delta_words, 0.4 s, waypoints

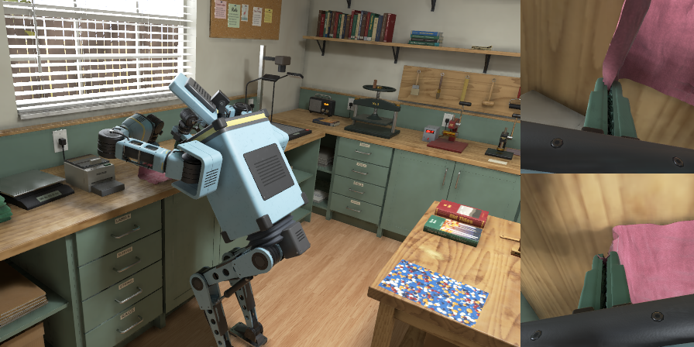R -399 633 2044, -35 91 23, 75 41 -51, 2. L -527 633 1857, -34 91 23, 75 41 -51, 2. Base. Camera 735, 2 34 94, 100 -7 0

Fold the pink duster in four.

R right 12 down 3 near 9 tipaway 1 tipleft 2 open 1 L right 12 down 4 near 9 tipaway 1 tipleft 2 open 1 B500500500
